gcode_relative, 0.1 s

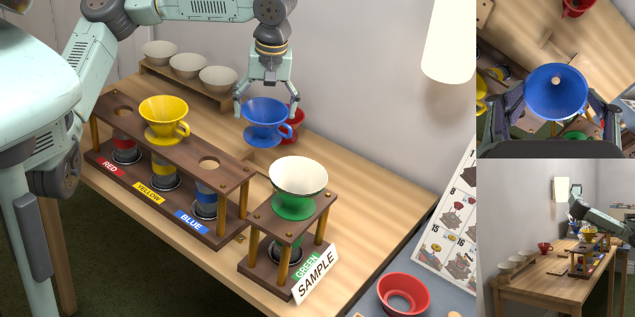R 649 -185 230, 1 0 -100, 62 -79 1, 101. Base. Camera -180 -765 906, 62 48 -62, 65 -76 6

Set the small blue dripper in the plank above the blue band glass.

G91 G1 X-21.9 Y3.8 Z8.8 A0.0 B0.0 C0.0 S96.0
